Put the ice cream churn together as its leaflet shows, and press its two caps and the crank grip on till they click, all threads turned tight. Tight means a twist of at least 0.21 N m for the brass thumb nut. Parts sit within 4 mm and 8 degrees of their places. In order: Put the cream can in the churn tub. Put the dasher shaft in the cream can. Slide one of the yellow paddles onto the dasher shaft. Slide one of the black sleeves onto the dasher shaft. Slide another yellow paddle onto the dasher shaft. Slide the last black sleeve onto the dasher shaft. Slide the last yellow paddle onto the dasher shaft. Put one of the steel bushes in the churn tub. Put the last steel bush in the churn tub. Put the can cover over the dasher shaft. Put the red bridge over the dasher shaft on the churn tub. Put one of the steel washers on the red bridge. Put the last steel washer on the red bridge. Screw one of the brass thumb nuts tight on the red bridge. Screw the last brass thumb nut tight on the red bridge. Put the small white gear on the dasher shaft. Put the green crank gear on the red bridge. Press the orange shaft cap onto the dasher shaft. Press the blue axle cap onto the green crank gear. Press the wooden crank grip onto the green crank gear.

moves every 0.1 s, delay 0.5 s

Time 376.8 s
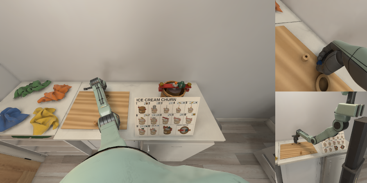C549 R416688416500600500483500599016t519537649i531572650m508573650r487549579e463632309 E475549

Ri499494498m500495498r500500497
R501498500r500500497
R502488500r500500497
R506477499r500501497
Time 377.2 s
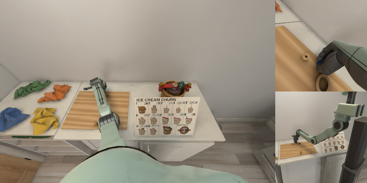C549 R416688416500600500483500599014t520539648i531572650m508572649r487549578e463632309 E475549

R520469498499500500500r500501497
R535467497498499500500
R543467498i499495499r500501497
R545468498498498500500
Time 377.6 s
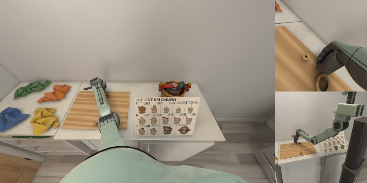C549 R416687416500600500483500599014t520539648i531571650m508572649r487549574e463632309 E475549

R545467497
R545467496498499499500r500501499
R545468497498498499500
R545468498498498499500
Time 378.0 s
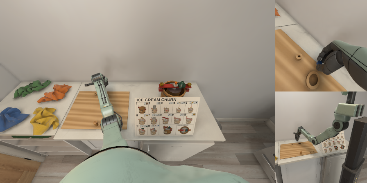C549 R427674415500600499482501598014t520539649i531571650m508572649r487550570e469635309 E475549

R547469498
R548471499498499499500
R549473500498498500500
R549474500499498500500
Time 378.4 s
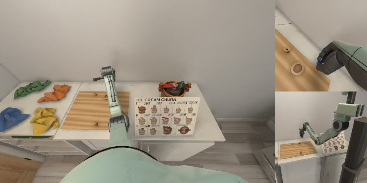C549 R446659413500600498480502598014t520539649i531571650m508572649r487551568e478636310 E475549

R550477501
R551479502500499500500
R552481503501498500500
R553484502501498500500
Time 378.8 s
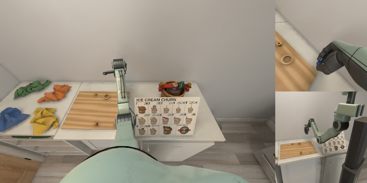C549 R466646413501600497478504597014t520539649i531571650m508572649r487551568e488633315 E475549

R554485502501498500500
R554487500
R553488498501499500500
R553489497501499500500
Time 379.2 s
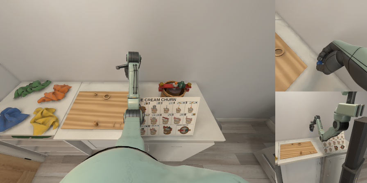C549 R488636413501600497475503597014t520539649i531571650m508572649r487551568e500629319 E475549

R553489495501498500500
R553490492
R553491490500499500500
R553491490500499500500
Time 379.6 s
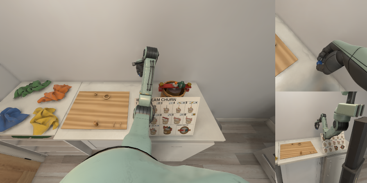C549 R512630414500600499473501596014t520539649i531571650m508572649r487551568e513625321 E475549

R553492488500499499500
R553492487500499499500
R552493487500499500500
R553493487500499500500
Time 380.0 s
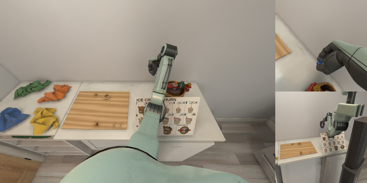C549 R536626411500600500471500596014t520539649i530571650m508572649r487551568e527620320 E475549

R552493487500499500500
R551493487500499499500
R544499489500499499500
R533507491
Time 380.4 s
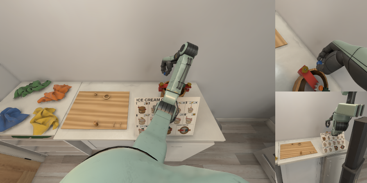C549 R559622406501600500469500595014t520539649i531571650m508572649r487551568e541614318 E475549

R518512495
R505514499
R499510501
Rt500509497i500496498
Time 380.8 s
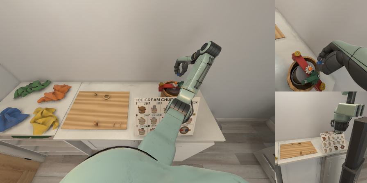C549 R582619400501600500467500594014t520539649i530571650m508572649r487551568e553605314 E475549

hold
hold
hold
hold
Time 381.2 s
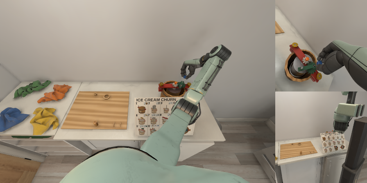C549 R588625399500600500467500594014t520539649i531571650m508572649r487551568e554606313 E475549

R499500500500499500500
hold
hold
R500505499501500500500
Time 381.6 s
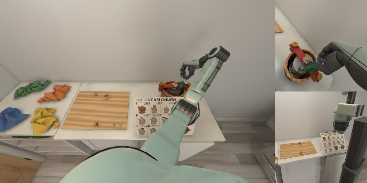C549 R589625399501600500467500594013t519539648i531571649m508572649r487551568e554606313 E475549

R499511499502500500500
R499513499502500499500
R499511499
R499509500
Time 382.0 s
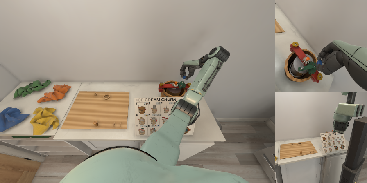C549 R588625399501600500466500594013t519539648i531571649m508572649r487551568e554606313 E475549

R499508500
R500507500
R500506500
R500504499
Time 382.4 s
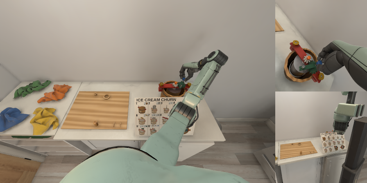C549 R588630398502600502466498594013t519539648i531571649m508572649r487551568e553610311 E475549

hold
hold
hold
hold
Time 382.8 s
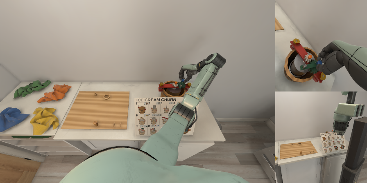C549 R588633399502600502466499594013t519539648i531571649m508572649r487551568e553612310 E475549

R499501500t502516496i498492498m499492497r500500501
R499502500t504526491i497487496m499487494
R500504500t504529489i497486495m499486493
R500506500i497485494m499485493r500500499
R500508500
R500509500m500486494
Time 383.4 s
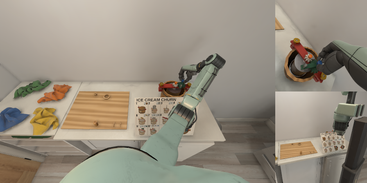C549 R588633398502600502466499594013t519539648i531571649m508572649r487551568e553612310 E475549

R500510500t503529489
R500509500
R500506500
R500504500
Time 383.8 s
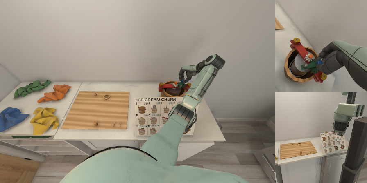C548 R588634399502600503466498594011t520541648i531570650m507571649r487551568e553613310 E475549

R500501500
R500498500
R500498500
R499497500
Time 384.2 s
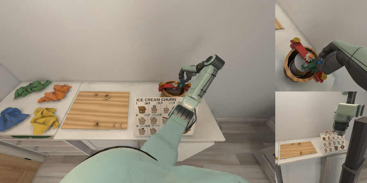C548 R588634399502600503466498594011t519541648i531570649m507571649r487551567e553613310 E475549

hold
R500497500
hold
R500497500501500500500
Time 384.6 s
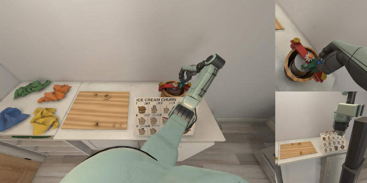C549 R588634398502600502466499594011t520541648i531570649m507571649r487551567e553612310 E475549

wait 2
R499496500t501515495i499492498m500493497
Rt499500500i500499500m500499500
Rt500499500i500501500m500501500
hold
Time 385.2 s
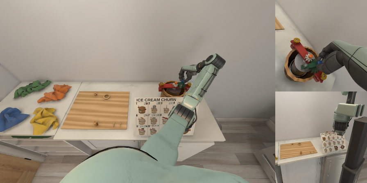C549 R588634398502600502466498594011t519541648i531570650m507571649r487551567e553612310 E475549

Rt500500499i500501500m500501500
R500499500t500499500i500502500m500502500
R500489500t500495500i500505500m500506500r500498504
R495479499t500492501i500509500m501509500r500497507
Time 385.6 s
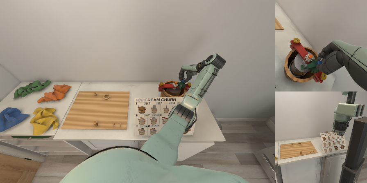C549 R588633398502600503466498594014t519539649i531571650m507571650r487551567e553612310 E475549

R478480497t500490500i500511500m501510500r500498509
R460489495t500493500r500499507
R450501494499500500500r500500505
R447510494
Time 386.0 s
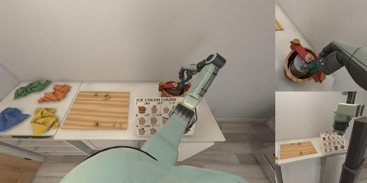C549 R588631398502600503466498594017t519538648i531574650m507574650r487551568e553611310 E475549

R447514494
R447514493
R447513492499500501500
R447513491
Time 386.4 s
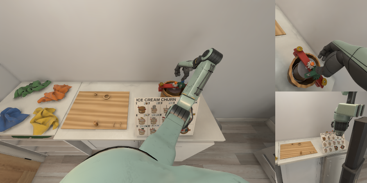C549 R574625397502600503466498594037t519528648i531585650m508584650r487548578e546618311 E475549

R448513490
R448513489
R449512487
R449512486499499501500
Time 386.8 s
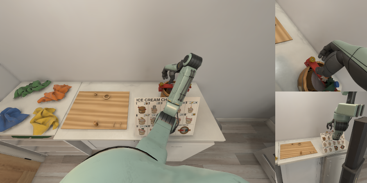C549 R550631394502600503466498594037t519528648i531585650m508584650r487548579e533630308 E475549

R450513485
R450513484499500501500
R450513483
R450513483
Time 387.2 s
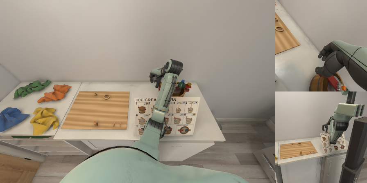C549 R527637389502600503466498594037t519528648i531585650m508584650r487548579e519640304 E475549

R451513482
R451513480
R452513479
R452513478
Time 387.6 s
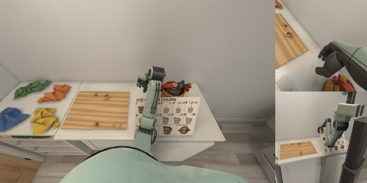C549 R505642382501600502466499594037t519528648i531585650m508584650r487548579e507648297 E475549

R453513477
R453513476499500501500
R454513475
R455513474
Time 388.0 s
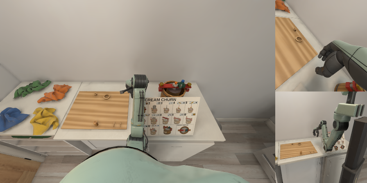C549 R484648373501600502466499594037t519528648i531585650m508584650r487548579e497654287 E475549

R455514473
R455514472
R457514471
R457514470499499501500
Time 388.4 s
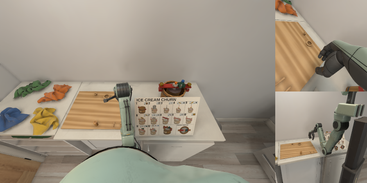C549 R463654363501600501467499594037t519528648i531585650m508584650r487548579e489659277 E475549

R457514470
R459515471
R465517474
R473518480
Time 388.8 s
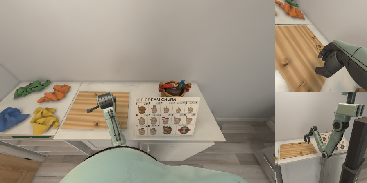C549 R443660350501600501467499594037t519528648i531585650m508584650r487548579e484662266 E475549

R485518489
R495516497
R500510500
hold
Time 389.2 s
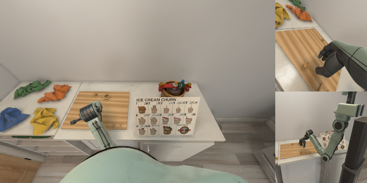C549 R426667338501600501466500594037t519528648i531585650m508584650r487548579e482663258 E475549

hold
hold
hold
R500506501
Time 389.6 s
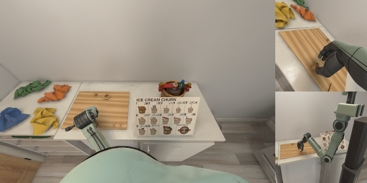C549 R422673335500600500466500594038t519528648i531585650m508584650r487548579e484664254 E475549

R500513501
R501517500
R500518499
R500515499
R500510500
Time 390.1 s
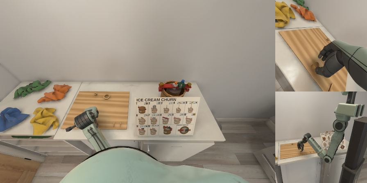C549 R422673335500600500466500594038t519528648i531585650m508584650r487548579e484664254 E475549

R500505500
hold
hold
hold
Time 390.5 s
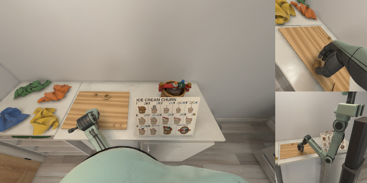C549 R422681335500600500466500594038t519528648i531585650m508584650r487548579e487665251 E475549

R500501500t500503500i500497500m500497500
Rt500505500i500495500m500495500
hold
Rt500504500i500495500m500495500
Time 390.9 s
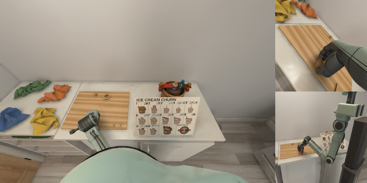C549 R422683335500600500466500594038t519528648i531585650m508584650r487548579e487665250 E475549

Rt500503500i500495500m500495500
Rt500503500i500495500m500495500
Rt500503500i500495500m500495500
Rt500503500i500495500m500495500
Rt500499500i500495500m501500500
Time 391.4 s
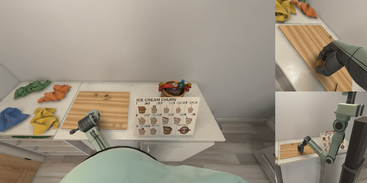C549 R422683335500600500466500594027t519533648i531579650m508579650r487548579e487665250 E475549

Rt500504499i499498499m500499499
Rt501512497i499496498m500496498r500500497
Rt502515496i499496498m499494497r500500496
Rt501512497
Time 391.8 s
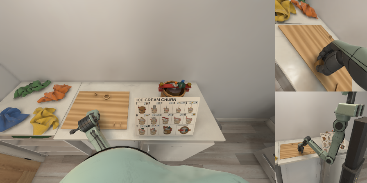C549 R422683335500600500466500594019t519535649i531573650m508573650r487548579e487665250 E475549

Rt501512497i499494498m499493497r500500497
R501498501m500493498r500500497
R502489501r500500497
R505479503500501500500r500501497
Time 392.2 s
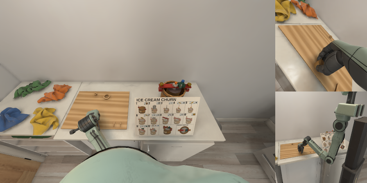C549 R422683335500600500466500594016t520537648i531572650m508573649r487548577e487665250 E475549

R519476512500502500500t501513496i498494498r500501497
R534479522499503500500t501514496i498493498m500492497r500501497
R542481526499504500500t501516496i498492498r500501497
R543482527500504500500t501517495m499491496
